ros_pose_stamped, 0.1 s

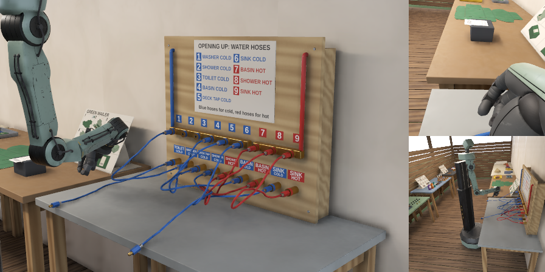R 234 353 114, -47 -12 -88, -16 99 -5, 20, tips 22 29 128, 23 83 130, 8 53 90, -13 49 80. Base. Camera 158 -1727 683, 27 94 -20, 96 -28 -1
pose: {position: {x: 0.2340, y: 0.3527, z: 0.1143}, orientation: {x: 0.072, y: -0.966, z: 0.042, w: 0.244}}
gripper: {position: 0.0195}
thumb: {thumb_x: 0.0219, thumb_y: 0.0293, thumb_z: 0.1283}
index: {index_x: 0.0228, index_y: 0.0833, index_z: 0.1304}
middle: {middle_x: 0.0078, middle_y: 0.0525, middle_z: 0.0896}
ring: {ring_x: -0.0134, ring_y: 0.0487, ring_z: 0.0795}
base: {forward: 0.0000, left: 0.0000, turn_left: 0.000}

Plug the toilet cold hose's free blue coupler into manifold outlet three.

pose: {position: {x: 0.1952, y: 0.3474, z: 0.0875}, orientation: {x: 0.209, y: -0.943, z: 0.065, w: 0.250}}
thumb: {thumb_x: 0.0219, thumb_y: 0.0286, thumb_z: 0.1283}
middle: {middle_x: 0.0078, middle_y: 0.0525, middle_z: 0.0897}
ring: {ring_x: -0.0137, ring_y: 0.0489, ring_z: 0.0793}
